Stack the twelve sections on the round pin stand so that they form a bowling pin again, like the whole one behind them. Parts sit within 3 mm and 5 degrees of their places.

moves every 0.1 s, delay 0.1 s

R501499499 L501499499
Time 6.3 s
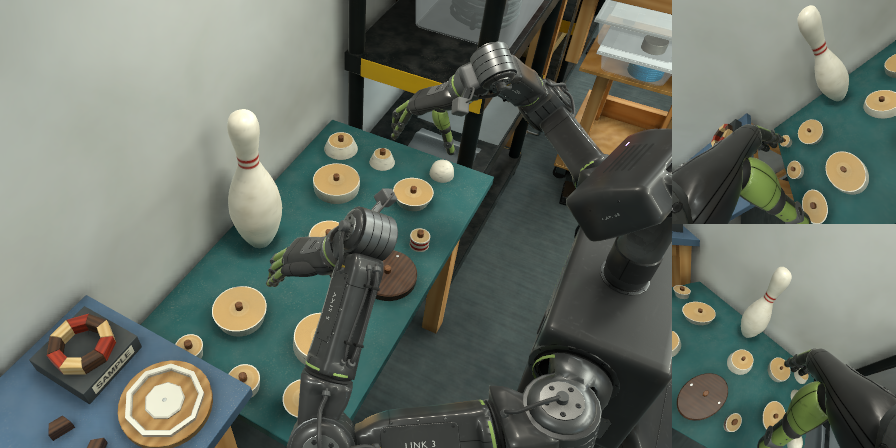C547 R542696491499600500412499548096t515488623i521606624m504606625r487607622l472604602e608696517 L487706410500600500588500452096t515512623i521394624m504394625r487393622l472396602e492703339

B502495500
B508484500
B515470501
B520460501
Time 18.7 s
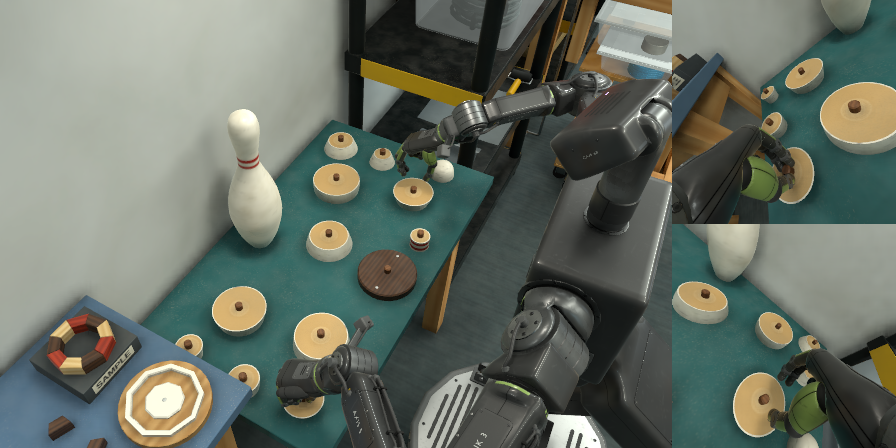C547 R547757533499600500412499548040t515519624i524574625m506574625r490540567l478539560e642709543 L480768392500600499592500460007t514465624i524444626m506443625r490460562l479460556e524705309

L500497501r500500497l500500498
L501494501
L501488501r500499497l500499498
L501481500
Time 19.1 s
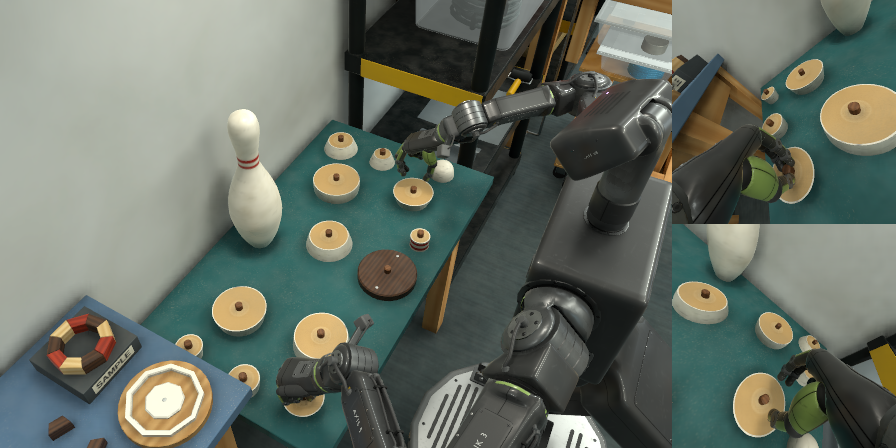C547 R547757533499600500412499548040t515519624i524574625m506574625r490540567l478539560e642709543 L480766392500600499592500460007t515465624i524444626m507442625r490460559l479460554e524705309

L501474502500501500500l500499498
L504471506500502500500t504477491i497513495m499511495r499499498l500499498
L510470516500505500500t504475490i497514495m499512494
L516474526500507500500t504472488i496516494m499513493r500499499
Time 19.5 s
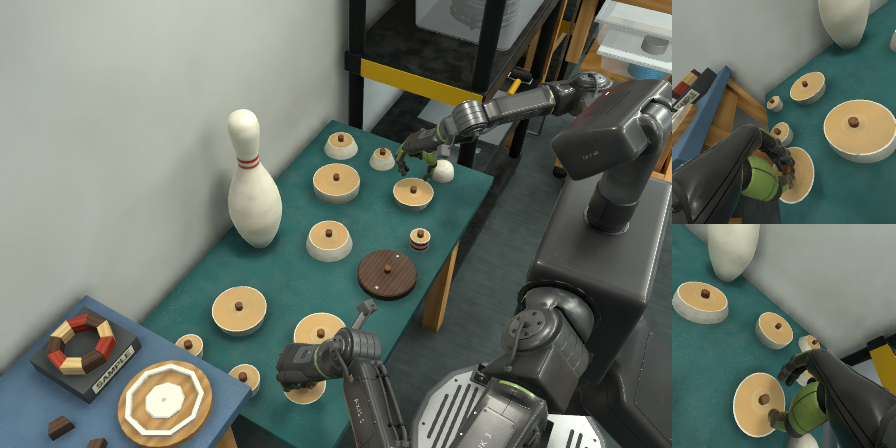C547 R547757533499600500412499548040t515519624i524574625m506574625r490540567l478539560e642709543 L482755394499600499591500458007t515464624i524444626m506442625r490459557l478459552e524703309

L519485534500508500500r500498499
L520495538500508500500
L522499539500508500500t505473488
L524499541500508500500e474520538
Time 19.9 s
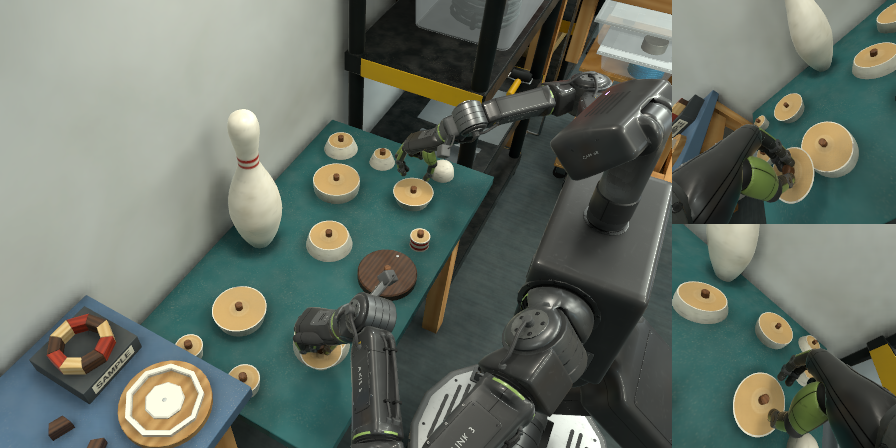C547 R547757533499600500412499548040t515519624i524574625m506574625r490540567l478539560e642709543 L490750409499600500585500447006t515464624i524444626m506442625r490457556l478458551e515710318

L524499541500508500500
L523499541500508500500
L524499541500508499500
L525499541500508499500
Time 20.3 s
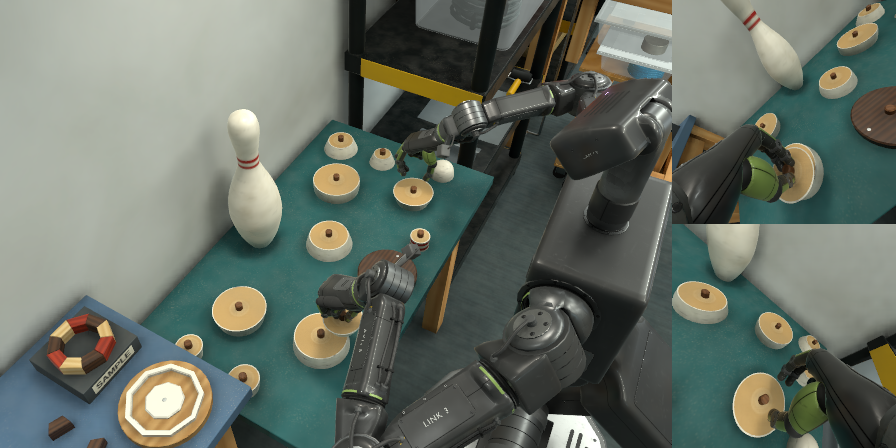C547 R547757533499600500412499548040t515519624i524574625m506574625r490540567l478539560e642709543 L501750428499600499578500437006t515464624i524443626m506442625r490457556l478458551e505719336

L526499541500508500500
L525498540501508501500
L523498540501508500500e493504547
L521499539500508500500
